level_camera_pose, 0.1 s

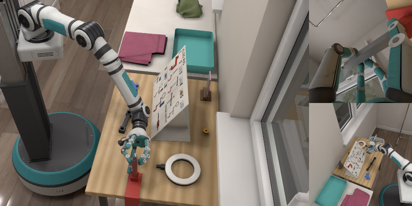R -25 1112 736, -4 6 -100, 100 0 -4, 25, tips 0 -23 145, 89 -29 145, 9 16 144, -11 16 145, -98 -32 141. Base. Camera 2045, 3 72 69, 100 -4 0
R494778434496506400600500496025t500500500i500500500m500500500r500500500l500500500 B500500500

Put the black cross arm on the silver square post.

R494778437496506400600500496041t500492501i513496492m508508502r493508501l491497493
